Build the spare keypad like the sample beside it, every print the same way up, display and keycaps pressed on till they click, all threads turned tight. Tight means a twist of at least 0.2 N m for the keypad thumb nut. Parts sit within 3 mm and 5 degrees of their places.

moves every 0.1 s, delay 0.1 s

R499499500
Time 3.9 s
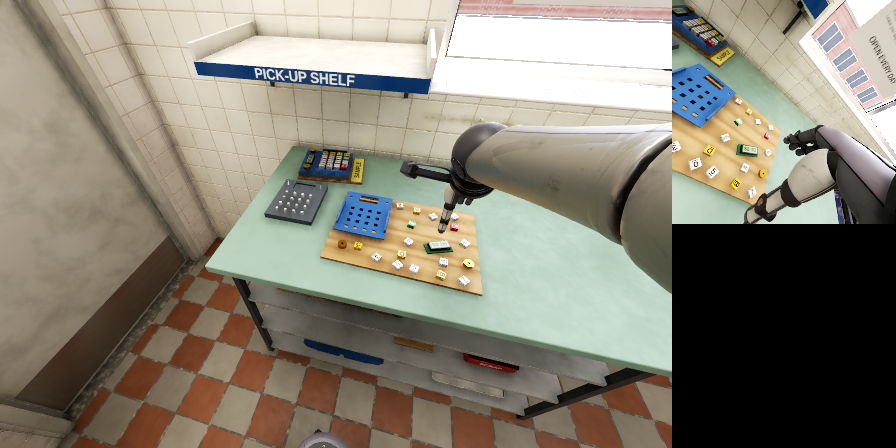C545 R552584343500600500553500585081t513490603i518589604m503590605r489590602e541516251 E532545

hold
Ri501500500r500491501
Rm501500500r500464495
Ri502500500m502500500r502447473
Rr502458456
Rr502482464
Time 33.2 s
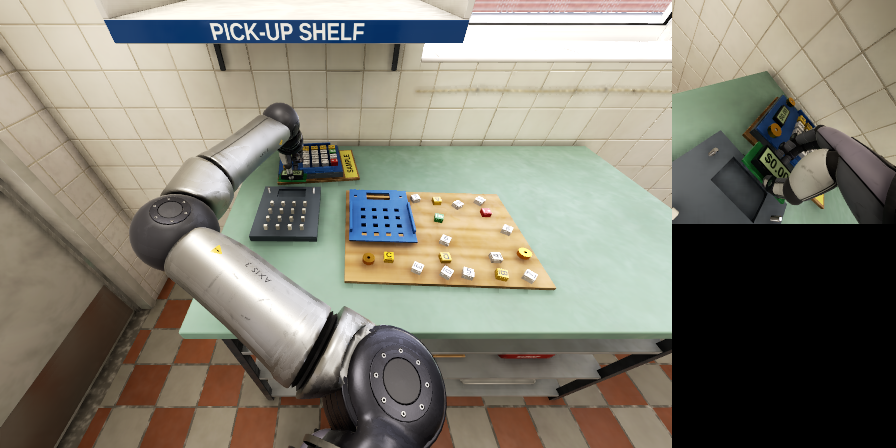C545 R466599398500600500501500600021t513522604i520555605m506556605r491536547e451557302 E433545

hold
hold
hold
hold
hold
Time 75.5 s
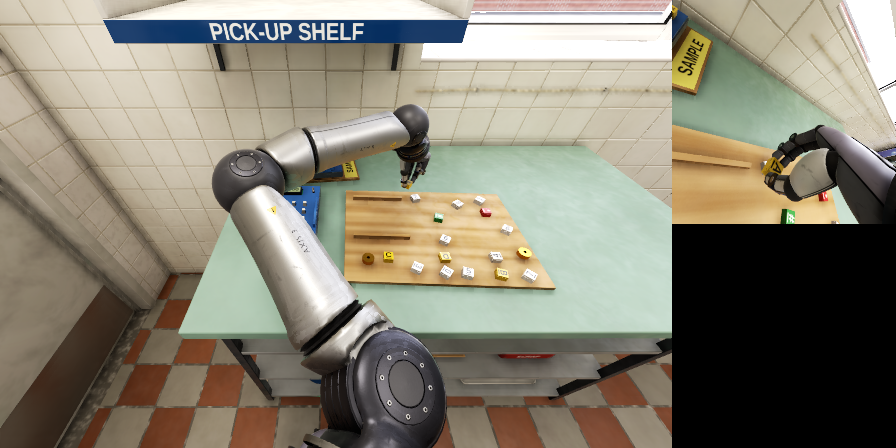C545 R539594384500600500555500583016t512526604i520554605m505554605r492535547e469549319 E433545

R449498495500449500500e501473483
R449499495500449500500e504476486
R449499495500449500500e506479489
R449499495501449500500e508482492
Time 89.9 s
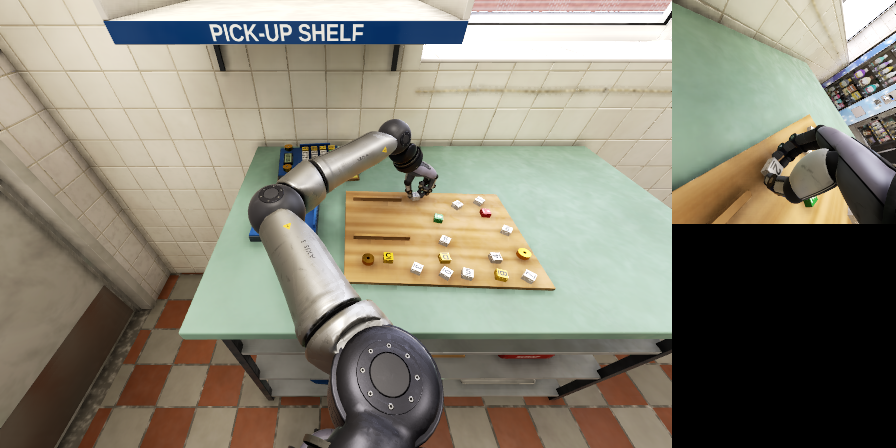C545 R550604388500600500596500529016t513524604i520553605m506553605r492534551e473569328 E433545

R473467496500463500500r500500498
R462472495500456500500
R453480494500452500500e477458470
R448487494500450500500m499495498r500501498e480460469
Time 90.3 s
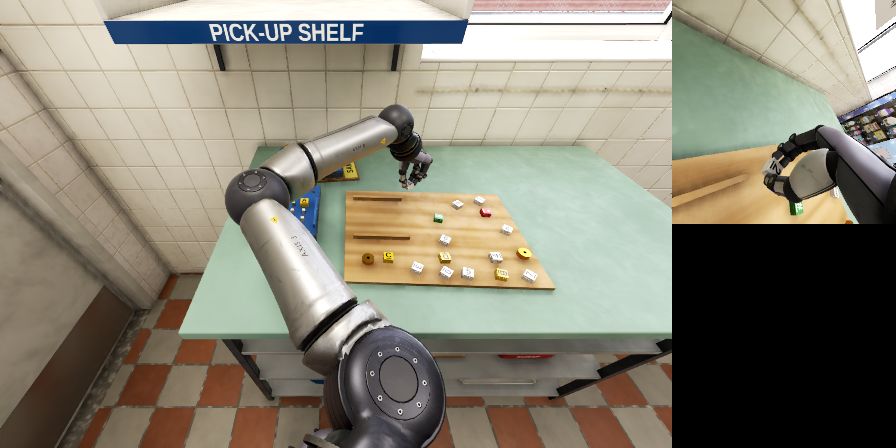C545 R542596387500600500580500560016t513524604i520553605m506553605r492534549e469560324 E433545

R445494493500450500500e485463470
R445497493500449500500e489466472
R444498493500449500500e494469475
R444498494501449500500r500501499e498472479
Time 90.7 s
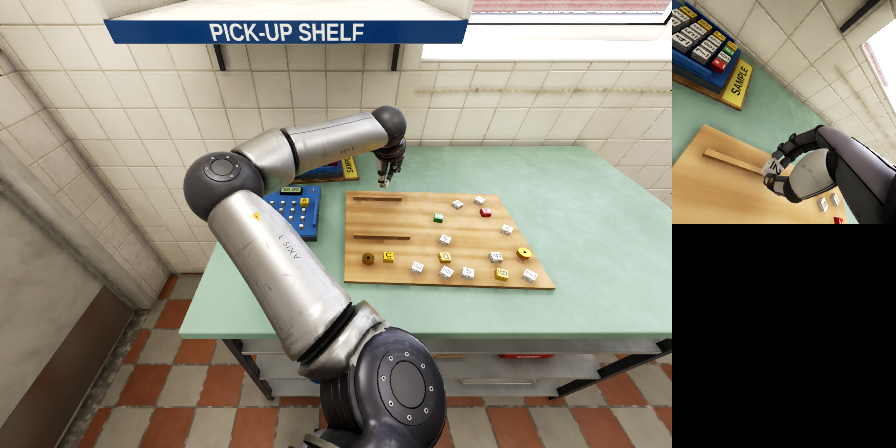C545 R523594385500600499532501595016t513524604i520553605m505553605r492535547e463546312 E433545

R444498494501449500500e502475483
R444499494501449500500e504478487
R444499493500449500500e506481490
R444499493500449500500e507485494
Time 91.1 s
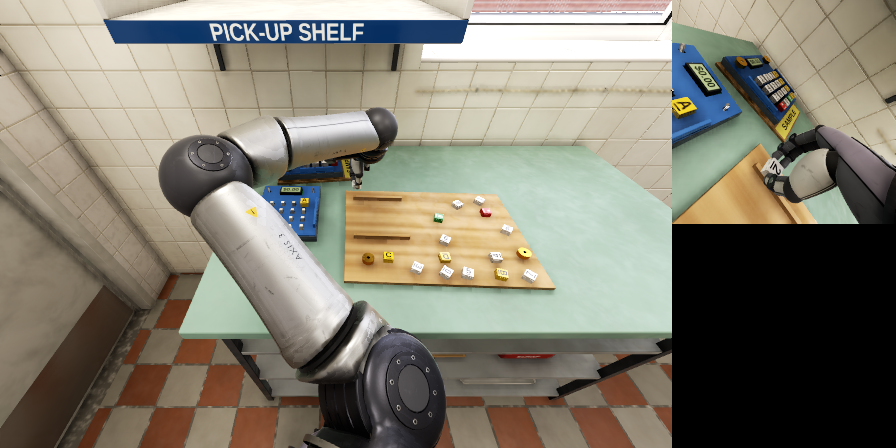C545 R508594384500600500485500599016t513524604i520553605m505553605r492536547e464540308 E433545

R444499493500449500500e508488497
R444499493500449500500e508491500
R444499493500449500500e508494503
R444499493500449500500e507497505
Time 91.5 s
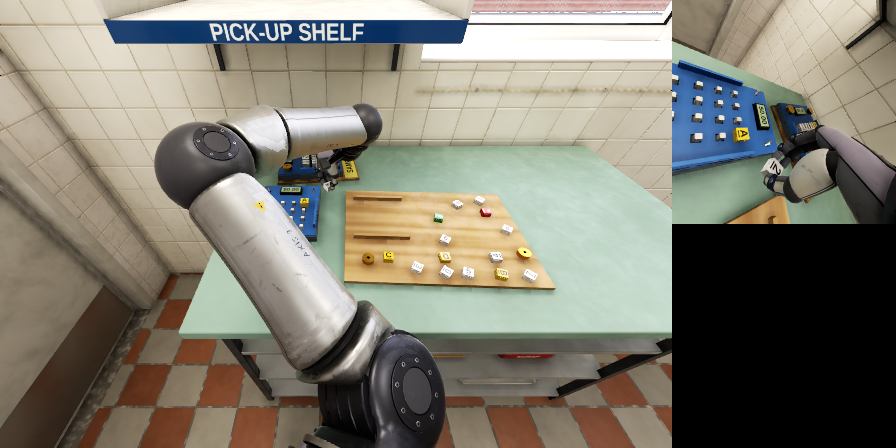C545 R491594382501600500436501577016t513524604i520553605m505553605r492536547e465536306 E433545

R444500493500450501500e507501508
R445502494500450501500e506505510
R450505494500454501500e504509512
R457509495500459501500
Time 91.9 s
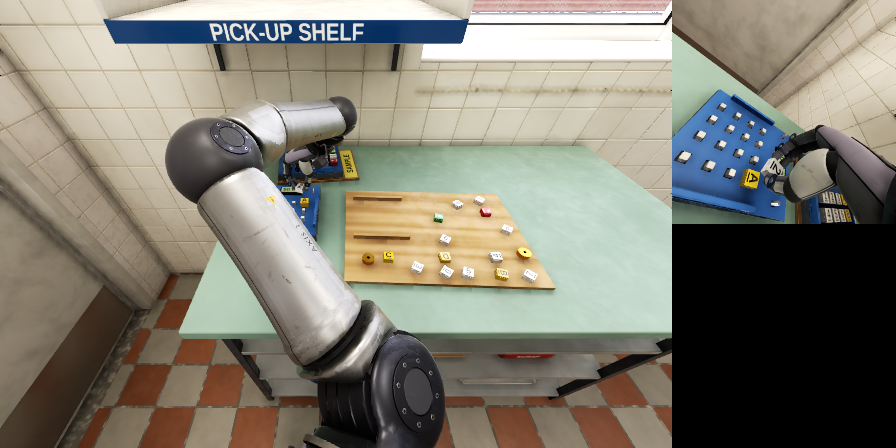C545 R471595379500600500404501527016t513524604i520553605m505553605r492536547e468536309 E433545

R469514496500470500500
R480517497500482501500
R490513498500491500500
R496508498
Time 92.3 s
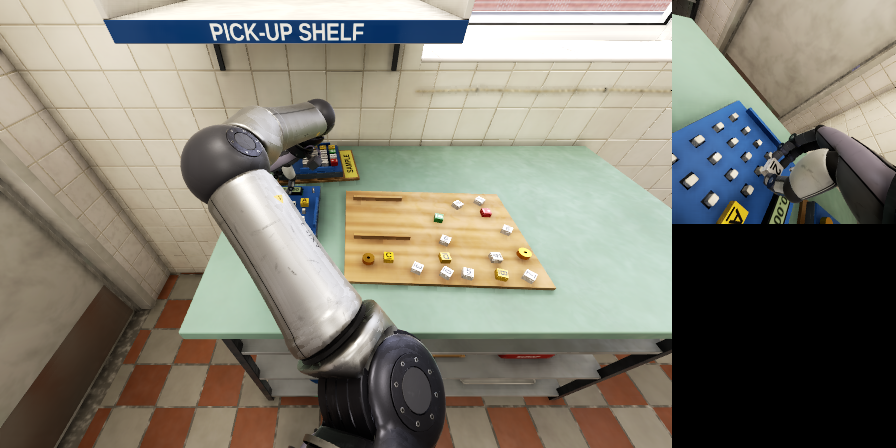C545 R463599378500600500400500501016t513524604i520553605m505553605r492536547e468540312 E433545

hold
hold
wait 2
R500501499501502501500
R500503498501503500500
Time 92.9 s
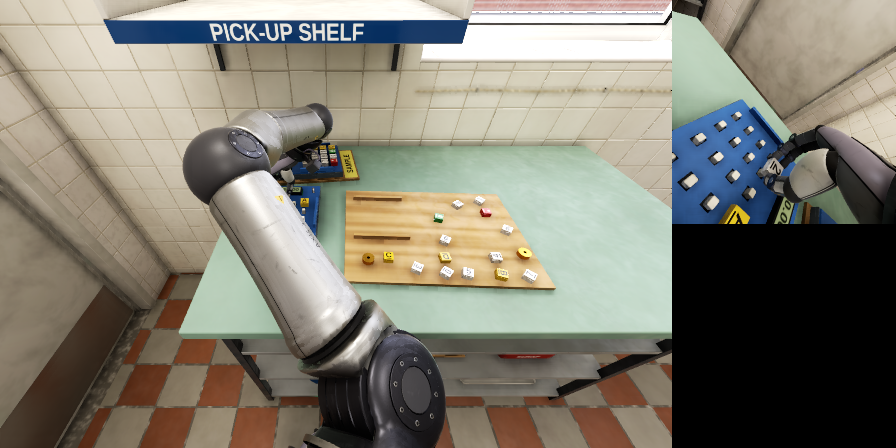C545 R463600378500600500400500499016t513524604i520553605m505553605r492536547e468540312 E433545

R500505498
R500506499500502500500
R500507499
R500507499
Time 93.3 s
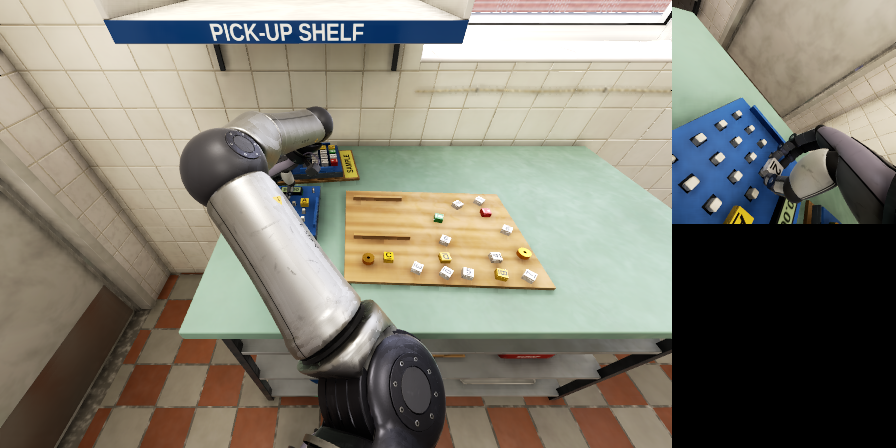C545 R463602378500600500400500502016t513524604i520553605m505553605r492536547e467540312 E433545

hold
R500502499
hold
hold
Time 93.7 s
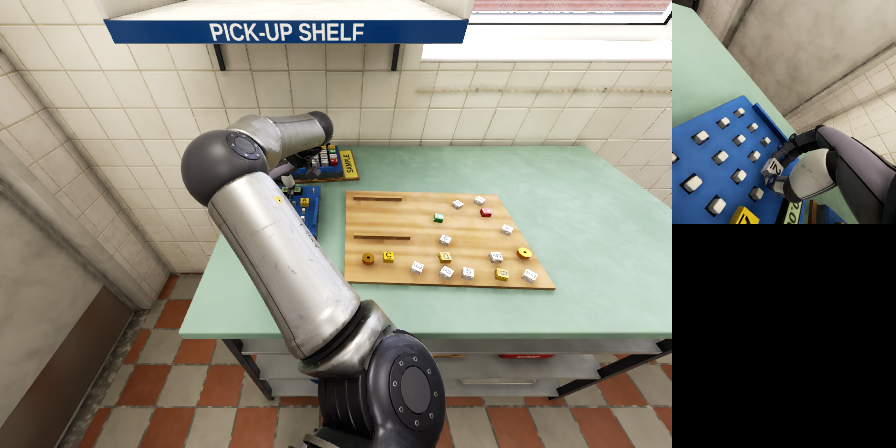C545 R463604378500600500400500502016t513524604i520553605m505553605r492536547e467541312 E433545

Ri499494498r500501500
hold
Rt500507498i499496499m500497499
Rt500503500i500499500m500499500r500499500
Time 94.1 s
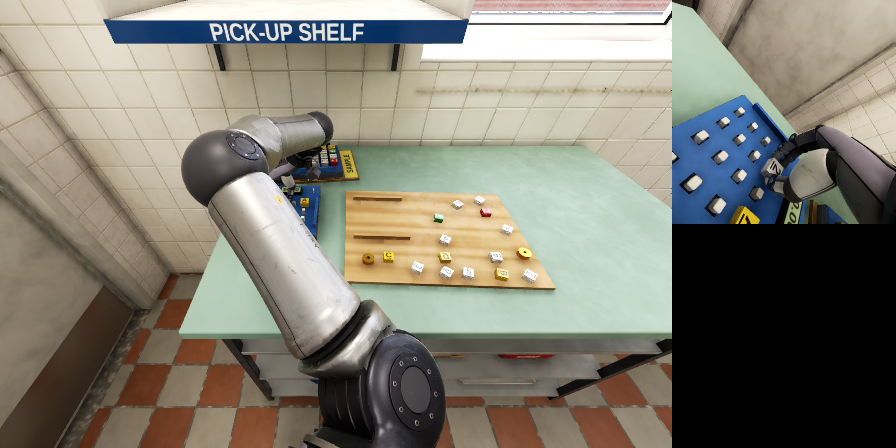C545 R463604378500600500400500502016t513524604i520552605m505553605r492536546e467541312 E433545

R500500499t500499500i500501500m500501500
Rt500498500i500502500m500502500
R500499499t500497500i500504500m500503500
R500498499t500496500i500505500m500504500
